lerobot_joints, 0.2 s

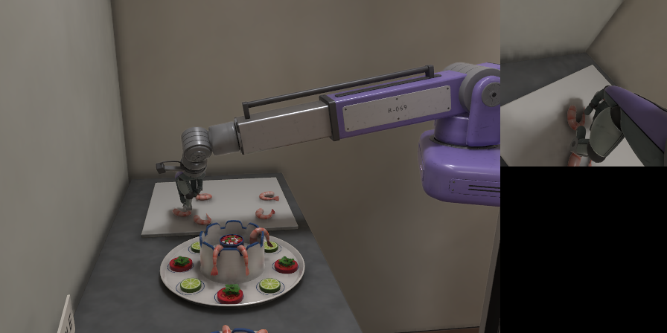R joints -22 80 193 -37 -74 85, 741 171 39, 0 0 -100, 58 -82 0, 9, tips 18 28 104, 17 68 106, 6 36 86, -8 31 78, -18 32 70. Torso joints 703. Base. Camera 244 1231 532, 27 -91 -31, -96 -28 -1
{"j1.pos": -22.2, "j2.pos": 80.4, "j3.pos": 192.9, "j4.pos": -37.2, "j5.pos": -74.4, "j6.pos": 85.3, "grip.pos": 10, "thumb_x.pos": 17.5, "thumb_y.pos": 27.8, "thumb_z.pos": 104.3, "index_x.pos": 17.4, "index_y.pos": 68.1, "index_z.pos": 105.7, "middle_x.pos": 6.5, "middle_y.pos": 35.8, "middle_z.pos": 86.1, "ring_x.pos": -8.4, "ring_y.pos": 31.3, "ring_z.pos": 78.1, "little_x.pos": -18.4, "little_y.pos": 32.1, "little_z.pos": 70.1, "t1.pos": 703.3, "forward.pos": 0.0, "left.pos": 0.0, "turn_left.pos": 0.0}

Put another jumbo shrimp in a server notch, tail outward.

{"j1.pos": -22.2, "j2.pos": 79.4, "j3.pos": 196.1, "j4.pos": -37.4, "j5.pos": -74.0, "j6.pos": 86.3, "grip.pos": 10, "thumb_x.pos": 17.5, "thumb_y.pos": 28.0, "thumb_z.pos": 104.2, "index_x.pos": 17.0, "index_y.pos": 68.3, "index_z.pos": 105.8, "middle_x.pos": 6.4, "middle_y.pos": 35.9, "middle_z.pos": 86.2, "ring_x.pos": -8.4, "ring_y.pos": 31.4, "ring_z.pos": 77.2, "little_x.pos": -18.2, "little_y.pos": 32.3, "little_z.pos": 70.5, "t1.pos": 703.3, "forward.pos": 0.0, "left.pos": 0.0, "turn_left.pos": 0.0}
